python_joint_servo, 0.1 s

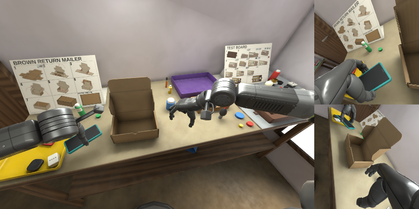R joints 108 70 -108 124 84 -47 11, 422 -213 117, 0 0 -100, 71 70 0, 74, tips 15 2 124, 24 91 126, 6 91 125, -10 40 66, -22 39 59. L joints 83 50 -82 127 47 -103 101, 441 209 101, 0 0 -100, -87 -50 0, 61, tips 15 -9 124, 23 -85 125, 7 -85 125, -10 -43 56, -22 -42 51. Torso joints 249. Base. Camera 115 -20 541, 70 -18 -69, -23 -97 2
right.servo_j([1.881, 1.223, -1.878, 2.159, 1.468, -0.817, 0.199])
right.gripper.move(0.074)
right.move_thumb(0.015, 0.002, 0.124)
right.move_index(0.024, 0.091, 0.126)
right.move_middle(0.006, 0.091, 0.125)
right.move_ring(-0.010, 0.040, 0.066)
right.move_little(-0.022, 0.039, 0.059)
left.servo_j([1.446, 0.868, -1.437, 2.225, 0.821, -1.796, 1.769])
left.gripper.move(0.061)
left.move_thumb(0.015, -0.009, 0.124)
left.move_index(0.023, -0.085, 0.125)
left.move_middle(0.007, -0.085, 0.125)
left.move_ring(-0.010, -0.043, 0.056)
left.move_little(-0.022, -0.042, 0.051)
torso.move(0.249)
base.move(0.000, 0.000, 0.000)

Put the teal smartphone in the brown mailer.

right.servo_j([1.879, 1.223, -1.879, 2.158, 1.467, -0.815, 0.198])
right.move_little(-0.021, 0.039, 0.059)
left.servo_j([1.472, 0.759, -1.454, 2.233, 0.827, -1.771, 1.711])
left.gripper.move(0.046)
left.move_thumb(0.016, -0.025, 0.123)
left.move_index(0.023, -0.077, 0.125)
left.move_middle(0.007, -0.078, 0.124)
left.move_ring(-0.010, -0.044, 0.055)
left.move_little(-0.021, -0.041, 0.051)
